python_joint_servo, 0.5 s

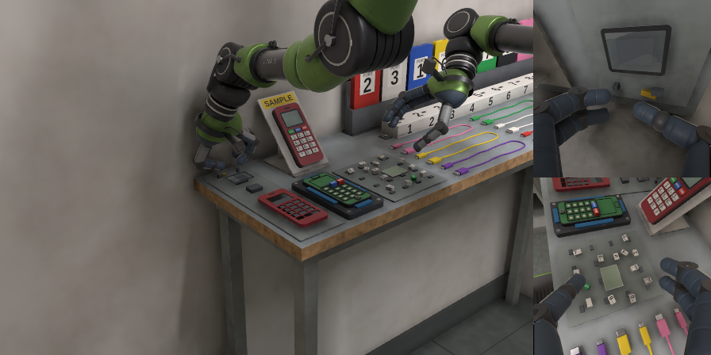R joints 8 -7 92 42 -114 -6, 413 -106 82, 31 65 -69, 95 -27 18, 85, tips 0 -51 146, 12 50 146, -12 50 146. L joints -5 18 59 -24 -59 -80, 636 165 15, 27 -36 -90, 23 93 -30, 22, tips 0 20 129, 12 -19 131, -12 -20 130. Torso joints 775. Base. Camera -349 811 534, 72 -54 -42, -61 -79 -3
right.servo_j([0.146, -0.117, 1.606, 0.727, -1.989, -0.100])
right.gripper.move(0.085)
right.move_thumb(0.000, -0.051, 0.146)
right.move_index(0.012, 0.050, 0.146)
right.move_middle(-0.012, 0.050, 0.146)
left.servo_j([-0.087, 0.320, 1.029, -0.420, -1.036, -1.393])
left.gripper.move(0.022)
left.move_thumb(0.000, 0.020, 0.129)
left.move_index(0.012, -0.019, 0.131)
left.move_middle(-0.012, -0.020, 0.130)
torso.move(0.775)
base.move(0.000, 0.000, 0.000)

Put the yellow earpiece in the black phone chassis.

right.servo_j([0.146, -0.118, 1.607, 0.727, -1.989, -0.100])
right.move_thumb(0.000, -0.052, 0.146)
right.move_index(0.012, 0.051, 0.147)
right.move_middle(-0.012, 0.051, 0.147)
left.servo_j([-0.145, 0.374, 0.966, -0.669, -1.127, -1.416])
left.gripper.move(0.008)
left.move_thumb(0.000, 0.017, 0.130)
left.move_index(0.012, -0.015, 0.131)
left.move_middle(-0.012, -0.015, 0.131)
